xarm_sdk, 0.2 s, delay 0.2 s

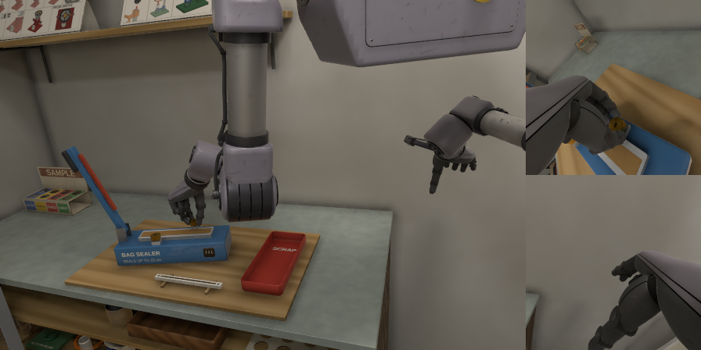R 304 -285 172, 33 -8 -94, 55 -79 26, 96, tips 15 -12 123, 26 105 124, 5 106 125, -16 106 122, -40 102 103. L 440 371 102, 0 -2 -100, -74 -67 1, 18, tips 15 -30 124, 22 -64 125, 5 -63 125, -12 -43 56, -28 -40 51. Base. Camera -562 318 570, 93 -14 -34, -18 -98 -9
right.set_servo_cartesian([304.0, -284.8, 172.1, 164.6, -12.6, 38.2])
right.set_gripper_position(850)
right.move_thumb(15.0, -12.1, 123.1)
right.move_index(25.9, 105.4, 124.4)
right.move_middle(5.0, 106.3, 125.3)
right.move_ring(-16.1, 106.2, 121.7)
right.move_little(-39.7, 102.0, 103.2)
left.set_servo_cartesian([439.6, 370.6, 102.1, 179.4, -0.8, -47.9])
left.set_gripper_position(163)
left.move_thumb(15.3, -30.4, 124.2)
left.move_index(22.0, -64.4, 124.7)
left.move_middle(5.0, -63.1, 125.5)
left.move_ring(-11.8, -42.9, 56.1)
left.move_little(-27.7, -40.1, 50.9)
base.move(0.0, 0.0, 0.0)

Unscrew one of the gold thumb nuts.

right.set_servo_cartesian([304.3, -284.7, 172.1, 164.6, -12.7, 38.2])
left.set_servo_cartesian([441.6, 370.9, 102.8, 179.8, -0.2, 4.8])
left.set_gripper_position(33)
left.move_thumb(17.7, -54.0, 115.2)
left.move_index(21.1, -53.8, 121.2)
left.move_middle(5.0, -49.7, 119.5)
left.move_ring(-11.7, -43.0, 56.1)
left.move_little(-27.5, -40.2, 50.8)
base.move(0.0, 0.2, 0.0)
